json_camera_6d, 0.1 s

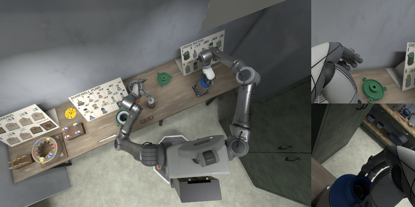R 415 -190 1311, 1 28 96, 54 81 -24, 51, tips 13 16 134, 26 83 135, 7 83 136, -11 43 71. L -58 -118 1228, 73 -6 68, 32 91 -27, 104, tips 8 15 130, 25 -117 132, 7 -117 133, -12 -118 128. Base. Camera 1436, -1 -28 -96
{"right": {"position": [0.415, -0.190, 1.311], "rotation": [0.845, -0.517, 0.141, 0.535, 0.810, -0.241], "gripper": 0.051, "thumb": [0.013, 0.016, 0.134], "index": [0.026, 0.083, 0.135], "middle": [0.007, 0.083, 0.136], "ring": [-0.011, 0.043, 0.071]}, "left": {"position": [-0.058, -0.118, 1.228], "rotation": [0.599, -0.416, -0.684, 0.320, 0.907, -0.273], "gripper": 0.104, "thumb": [0.008, 0.015, 0.130], "index": [0.025, -0.117, 0.132], "middle": [0.007, -0.117, 0.133], "ring": [-0.012, -0.118, 0.128]}, "base": [0.000, 0.000, 0.000]}

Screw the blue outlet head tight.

{"right": {"position": [0.415, -0.189, 1.312], "rotation": [0.856, -0.499, 0.135, 0.517, 0.820, -0.244], "gripper": 0.050, "thumb": [0.013, 0.019, 0.134], "index": [0.026, 0.081, 0.135], "middle": [0.007, 0.081, 0.135], "ring": [-0.011, 0.043, 0.071]}, "left": {"position": [-0.058, -0.118, 1.228], "rotation": [0.599, -0.416, -0.684, 0.320, 0.907, -0.273], "gripper": 0.104, "thumb": [0.008, 0.015, 0.130], "index": [0.025, -0.118, 0.132], "middle": [0.007, -0.117, 0.133], "ring": [-0.012, -0.117, 0.129]}, "base": [0.000, 0.000, 0.000]}
